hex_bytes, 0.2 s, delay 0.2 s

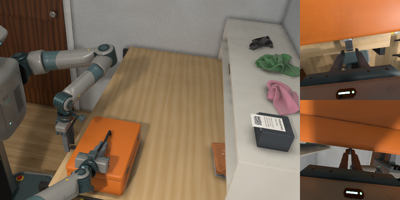R -147 916 951, 18 22 96, -98 0 18, 12. L -322 1008 1031, 0 100 0, -18 0 -98, 44. Base. Camera 1068, 4 57 82, 100 -6 0

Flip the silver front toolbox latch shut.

800800800800800800EFD8077FD810800800800A74800800800
